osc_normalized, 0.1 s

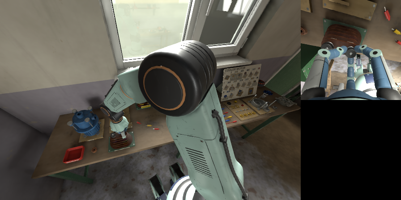R 384 203 845, 1 0 -100, -48 -88 -1, 22, tips 0 -19 146, 17 9 147, -17 9 147. Base. Head -26 46. Camera 51 175 1428, 63 -30 -72, -44 -90 0

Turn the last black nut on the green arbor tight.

[0.000, 0.000, 0.000, -0.005, 0.002, -0.068, 0.89, 0.000, -0.031, 0.012, 0.044, 0.019, 0.025, -0.044, 0.032, 0.025, 0.000, 0.000, 0.000, 0.000, 0.000]
